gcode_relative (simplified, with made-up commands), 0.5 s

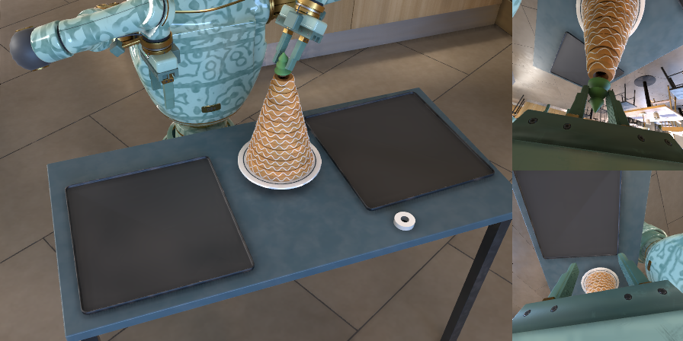R 429 -177 326, -1 -1 -100, -99 -17 2, 72. L 427 120 350, 25 -51 -82, 90 43 0, 32. Base. Camera 1516 -326 1084, -69 24 -68, 32 95 0

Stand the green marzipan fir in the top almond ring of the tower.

T2 G91 G1 X-0.5 Y0.7 Z-12.7 A0.5 B-0.1 C0.0 S31.4
